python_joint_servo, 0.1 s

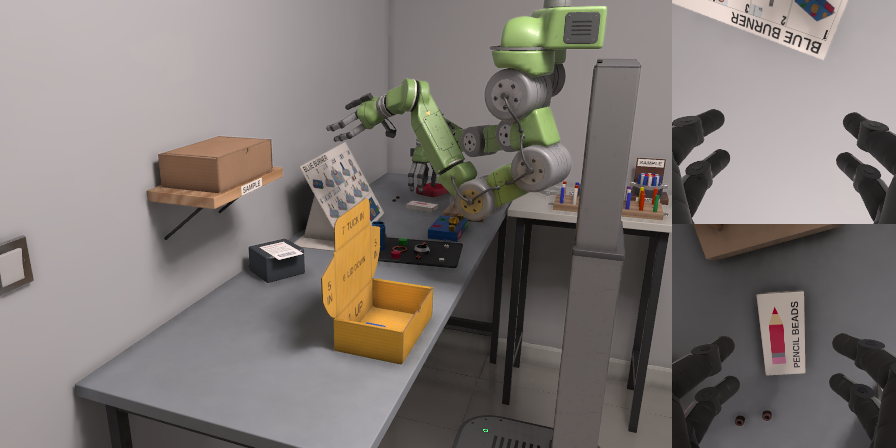R joints 40 17 45 42 48 -131 -69, 484 -529 950, 0 1 -100, 22 98 1, 76, tips 19 -46 147, 18 46 147, -18 46 147, -18 -46 147. L joints -20 -23 67 101 26 -89 -37, 570 20 1261, 88 -32 -35, 15 89 -42, 92, tips 18 54 147, 18 -54 146, -18 -54 147, -18 53 147. Torso joints 786. Base. Camera -81 1599 1525, 38 -87 -31, -92 -39 -2
right.servo_j([0.690, 0.297, 0.789, 0.729, 0.836, -2.284, -1.208])
right.gripper.move(0.076)
right.move_thumb(0.019, -0.046, 0.147)
right.move_index(0.018, 0.046, 0.147)
right.move_middle(-0.018, 0.046, 0.147)
right.move_ring(-0.018, -0.046, 0.147)
left.servo_j([-0.346, -0.409, 1.172, 1.759, 0.453, -1.551, -0.646])
left.gripper.move(0.092)
left.move_thumb(0.018, 0.054, 0.147)
left.move_index(0.018, -0.054, 0.146)
left.move_middle(-0.018, -0.054, 0.147)
left.move_ring(-0.018, 0.053, 0.147)
torso.move(0.786)
base.move(0.000, 0.000, 0.000)

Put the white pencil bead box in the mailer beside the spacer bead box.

right.servo_j([0.687, 0.295, 0.784, 0.735, 0.826, -2.276, -1.216])
right.gripper.move(0.075)
right.move_index(0.018, 0.044, 0.147)
left.servo_j([-0.347, -0.408, 1.172, 1.759, 0.452, -1.550, -0.646])
left.move_thumb(0.018, 0.055, 0.147)
left.move_index(0.018, -0.055, 0.146)
left.move_ring(-0.018, 0.054, 0.147)
